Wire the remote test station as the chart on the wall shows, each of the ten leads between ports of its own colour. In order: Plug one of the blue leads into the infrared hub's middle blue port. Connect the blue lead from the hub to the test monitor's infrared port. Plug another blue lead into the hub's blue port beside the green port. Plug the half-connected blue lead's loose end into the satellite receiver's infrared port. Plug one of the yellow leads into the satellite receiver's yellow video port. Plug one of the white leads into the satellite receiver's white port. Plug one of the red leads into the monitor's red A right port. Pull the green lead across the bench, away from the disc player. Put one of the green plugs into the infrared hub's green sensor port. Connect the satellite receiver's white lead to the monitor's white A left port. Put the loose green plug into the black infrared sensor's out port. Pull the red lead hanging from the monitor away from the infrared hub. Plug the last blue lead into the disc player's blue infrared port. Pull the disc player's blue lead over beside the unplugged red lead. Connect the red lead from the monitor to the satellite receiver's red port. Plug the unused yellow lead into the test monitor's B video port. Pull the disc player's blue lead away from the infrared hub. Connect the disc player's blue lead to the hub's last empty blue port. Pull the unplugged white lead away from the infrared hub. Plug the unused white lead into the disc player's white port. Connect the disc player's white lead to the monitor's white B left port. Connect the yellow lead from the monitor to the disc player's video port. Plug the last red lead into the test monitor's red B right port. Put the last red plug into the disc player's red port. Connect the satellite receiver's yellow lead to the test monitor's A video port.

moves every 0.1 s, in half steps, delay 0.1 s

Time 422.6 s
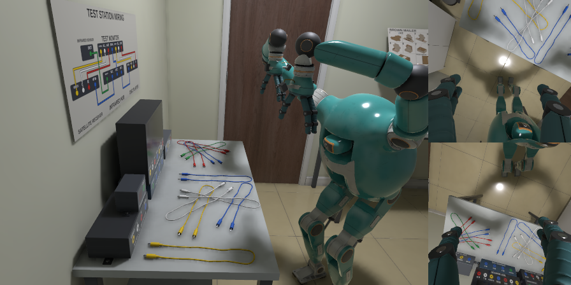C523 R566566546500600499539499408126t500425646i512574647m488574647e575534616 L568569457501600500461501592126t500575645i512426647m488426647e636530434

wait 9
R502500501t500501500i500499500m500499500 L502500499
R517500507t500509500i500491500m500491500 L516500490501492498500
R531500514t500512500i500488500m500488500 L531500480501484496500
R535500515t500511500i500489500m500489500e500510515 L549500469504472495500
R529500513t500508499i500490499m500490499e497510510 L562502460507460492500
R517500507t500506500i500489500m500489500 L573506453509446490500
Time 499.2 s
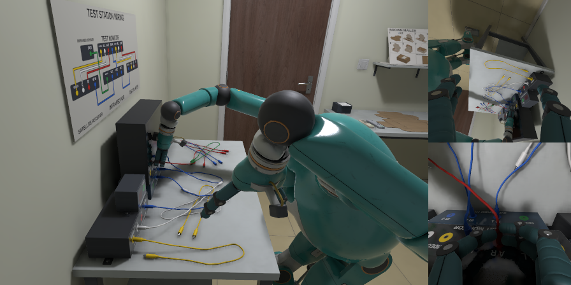C523 R450627490477596513502514401003t500488631i512507631m488510632e510568541 L517582357489591541403500475126t500575645i512426647m488426647e585567316

R501500502
hold
Rt500514490m500487492
Rt500515489i500489493m500485491
Rt500517488i500488492m500484490
Rt500515489i500490493m500486491
Rt500507494i500498497m500495495
Rt500497498i500507499m500504497
Rt500494499i500510500m500508498
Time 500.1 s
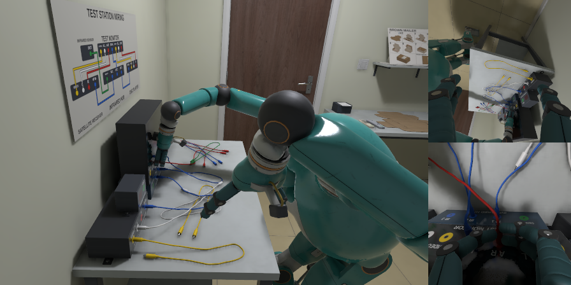C523 R450627491477596513502514401004t500488630i512507630m488510632e510568541 L517582357489591541403500475126t500575645i512426647m488426647e585567316

Rt500492500i500511501m500508499
Rt500495501i500506501m500506501
Rm500502501
hold
R504492499
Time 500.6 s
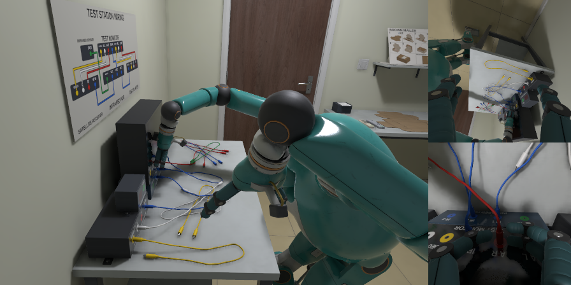C523 R450628491477596513502514401020t500481630i512518630m488518631e510568542 L517582357489591541403500475126t500575645i512426647m488426647e585567316

R511480497t500501500
R527470500500498500500
R546466506498494499500
R555482531494484498500
R551510566492474498500
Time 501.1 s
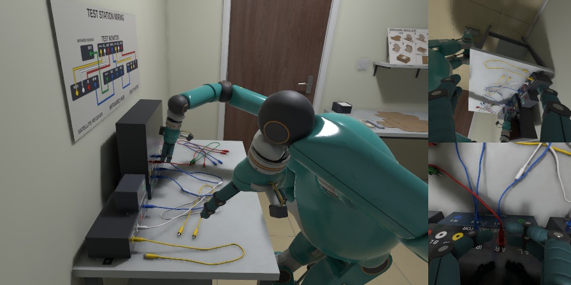C523 R458621492476596511506513401019t500482630i512518630m488518631e513565545 L517582357489591541403500475126t500575645i512426647m488426647e585567316

R548528590491464495500
R545534599488456492500
R545536599486450492500e593508595
R545536599486448492500
R545534599486448490500
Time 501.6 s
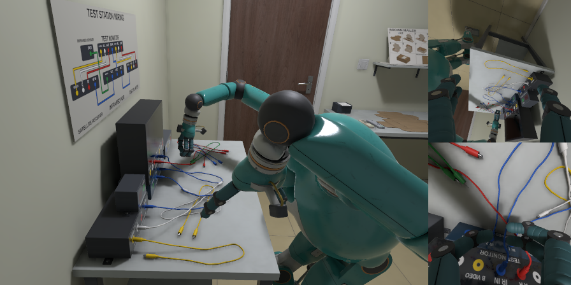C523 R471629517480598492544502410019t500482630i512518630m488518631e532568572 L517582357489591541403500475126t500575645i512426647m488426647e585567316

R543534599489448488500
R541534594491452489500
R539532587493460489500
R534532575496468493500
R528532561497474495500
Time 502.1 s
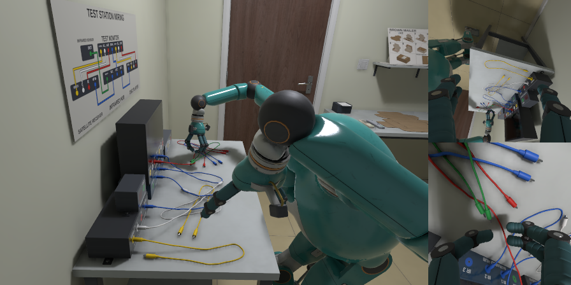C523 R483638542496597478577489437019t500482630i512518630m488518631e552570584 L517582357489591541403500475126t500575645i512426647m488426647e585567316

R522532546497482495500
R512534529
R505526512500496500500
R503512505
hold
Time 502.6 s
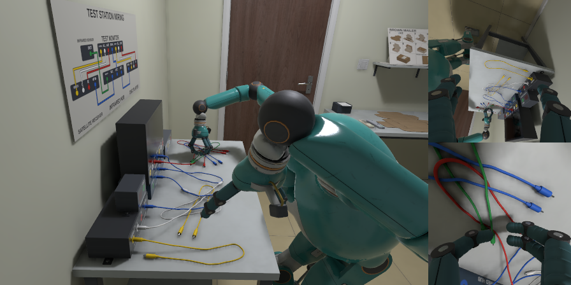C523 R487646551501597476584486447019t500482630i512518630m488518631e555571586 L517582357489591541403500475126t500575645i512426647m488426647e585567316

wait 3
R499500498
hold
R498500499
hold
hold
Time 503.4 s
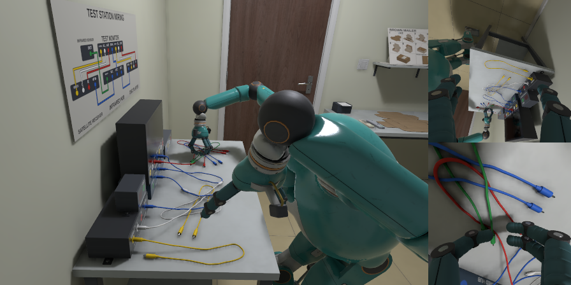C523 R487646551501597476584486447019t500482630i512518630m488518631e555571586 L517582357489591541403500475126t500575645i512426647m488426647e585567316

hold
R500504506505492497500t500501500i500499500m500499500
R500510515509482497500t500504498i500497499m500497499
R501516519515470498500t500501499i500499499m500499499
R502520521517464499500t500504498i500497499m500496499
R501526517515472500500t500499500i500499500m500499500e485502493
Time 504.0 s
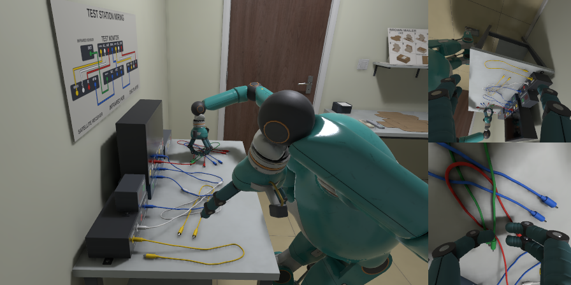C523 R487648554505599484590488458015t500484629i512516630m488516630e553573586 L517582357489591541403500475126t500575645i512426647m488426647e585567316

R502532513510482501500t500502499i500497499m500497499
R500528506506490502500t500498501i500501501m500501501
R501524504t500499501i500500501
R499514502m500501501
Rt500499502
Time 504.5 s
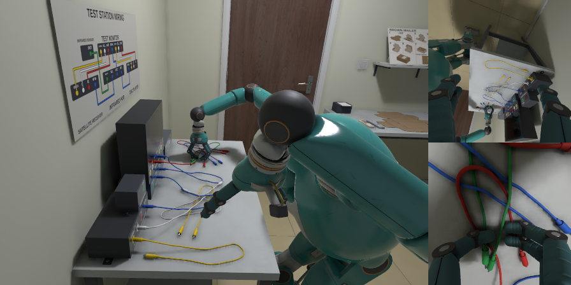C523 R487655557506600493596492472013t500485628i512515630m488515630e550574585 L517582357489591541403500475126t500575645i512426647m488426647e585567316

R502506501
hold
Rt500498502
Rt500503502i500496500m500496500
Rt500504501i500495500m500495500
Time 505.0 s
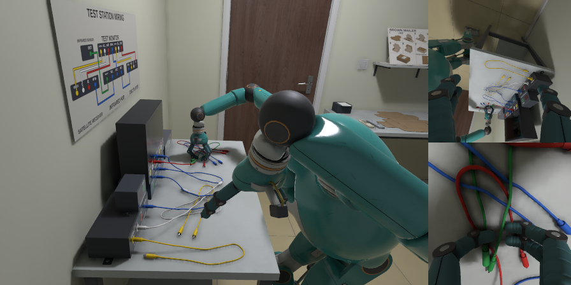C523 R487655557506600493596493472013t500485628i512515630m488515631e550574585 L517582357489591541403500475126t500575645i512426647m488426647e585567316

Ri500495500m500495500
Rt500499500i500495500m500495500
Ri500495500m500495500
Ri500495500m500495500
Ri500495500m500495500
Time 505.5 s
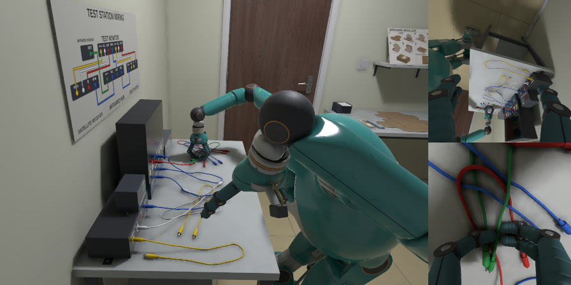C523 R487656557506600493596493472004t500486628i512507631m488507631e550574585 L517582357489591541403500475126t500575645i512426647m488426647e585567316

Ri500495500m500495500
Ri500495500m500495500
Rt500501501i500499500m500499500
Rt500507498i500496497m500496497
Rt500513494i500491494m500491494
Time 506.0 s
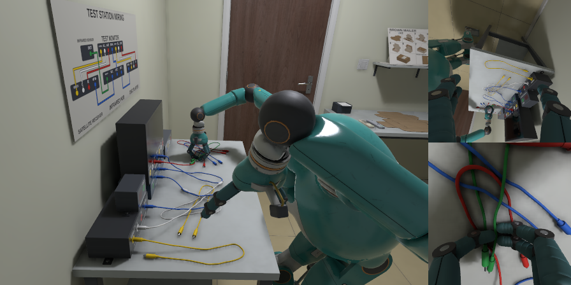C523 R487656557506600493596493472001t500485629i512503631m488503631e550574585 L517582357489591541403500475126t500575645i512426647m488426647e585567316

R502506501499498498500t500516491i500488492m500488491
R504506501499484498500
R504502499501470498500t500513492i500490494m500489493
R502488499501466498500
R501478498499466498500t500512493
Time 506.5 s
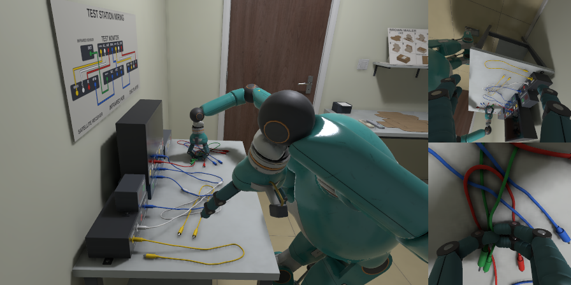C523 R487656557507600494599492486000t500491627i512499628m488500628e550574585 L517582357489591541403500475126t500575645i512426647m488426647e585567316

R501482498498478499500i500490494
R500492500t500513493
R500498500m500489494
Rm500489493
Rt500513492i500489493m500488493
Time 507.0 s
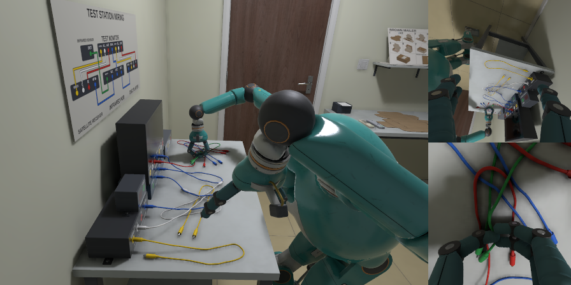C523 R487652557509599494600491499000t500492628i512499629m488500629e550574584 L517582357489591541403500475126t500575645i512426647m488426647e585567316

hold
hold
Rt500513491
hold
hold
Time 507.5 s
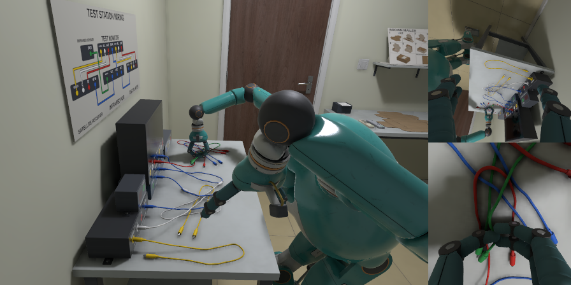C523 R487652557509599494600491499000t500492628i512499630m488499630e550574584 L517582357489591541403500475126t500575645i512426647m488426647e585567316

R500498500
R502484499500498500500
R506466495500494500500
R507456483500486500500
R507454469500476500500
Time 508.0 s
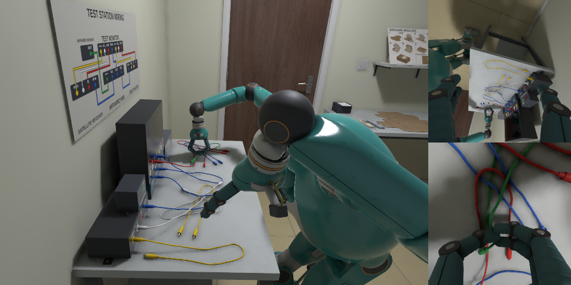C523 R488648556509599495600491503000t500492628i512499629m488499630e551573585 L517582357489591541403500475126t500575645i512426647m488426647e585567316

R506468454500470500500
R503486442500468500500
R501506442501470498500
R500522452500476500500e471502485
R501538484500486500500e483508493
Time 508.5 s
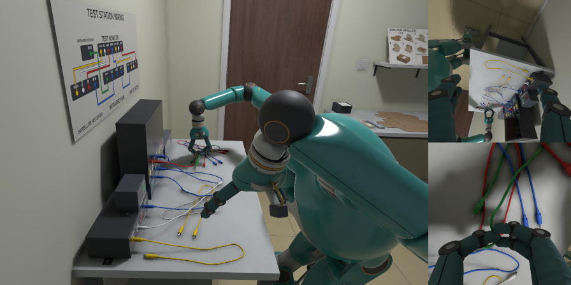C523 R489643543510599498595491530000t500492628i512499630m488499630e547572583 L517582357489591541403500475126t500575645i512426647m488426647e585567316

R502546513e499512502
R503542524t500513491
R502528521
R500514513
hold
